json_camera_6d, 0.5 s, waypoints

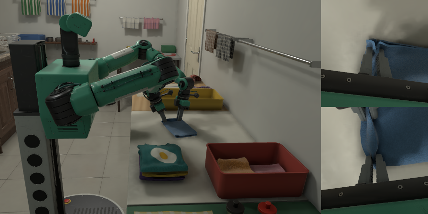R 22 71 1526, 35 82 45, 30 35 -89, 7. L 107 66 1550, -17 94 29, 31 33 -89, 9. Base. Camera 610, 3 -94 -34
{"right": {"position": [0.022, 0.071, 1.526], "rotation": [0.887, -0.445, 0.125, 0.302, 0.354, -0.885], "gripper": 0.007}, "left": {"position": [0.107, 0.066, 1.550], "rotation": [0.936, 0.063, 0.346, 0.307, 0.333, -0.892], "gripper": 0.009}, "base": [0.000, 0.000, 0.000]}

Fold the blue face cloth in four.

{"right": {"position": [0.023, 0.068, 1.522], "rotation": [0.890, -0.438, 0.125, 0.309, 0.378, -0.873], "gripper": 0.006}, "left": {"position": [0.108, 0.063, 1.546], "rotation": [0.936, 0.071, 0.345, 0.299, 0.360, -0.884], "gripper": 0.006}, "base": [0.000, 0.000, 0.000]}
